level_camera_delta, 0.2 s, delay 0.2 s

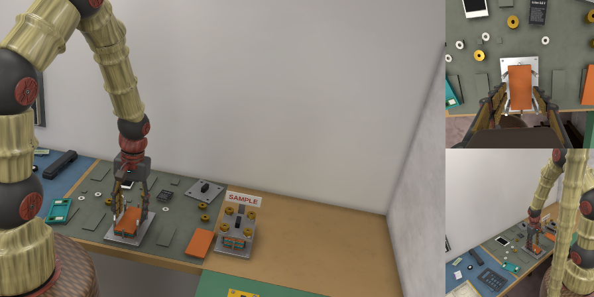R -167 825 1119, 0 100 0, 98 0 -18, 62. Base. Camera 883, 6 47 88, 99 -12 0

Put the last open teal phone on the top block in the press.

R456492508500493498503 B500500500
